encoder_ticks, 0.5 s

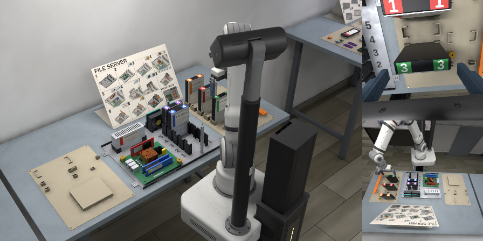R joints 44 20 106 0 54 -37, 416 -344 176, 0 0 -100, -13 -99 0, 110. Torso joints 508. Base. Camera -610 945 1208, 57 -57 -59, -71 -70 -1
2549,2279,3252,2049,2660,1629,110,508,0,0,2048

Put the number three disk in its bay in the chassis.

2549,2307,3273,2049,2611,1629,110,508,0,0,2048
